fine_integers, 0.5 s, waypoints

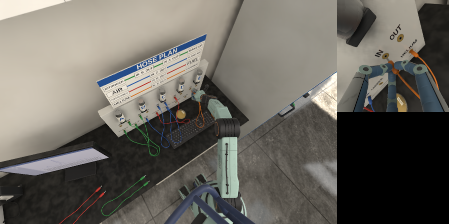R 669 -337 169, 79 -11 -61, -62 -18 -76, 8, tips 0 -10 143, 13 5 144, -12 4 144. Base. Camera 168 242 1216, 39 -26 -89, -53 -85 1
66944,-33656,16853,-18379,16226,-10105,792,0,-956,14252,1271,451,14370,-1205,443,14399,0,0,0

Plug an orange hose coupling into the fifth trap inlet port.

68168,-33742,16777,-18451,16292,-10030,0,0,-754,14173,-729,151,13270,790,40,13200,3,13,0
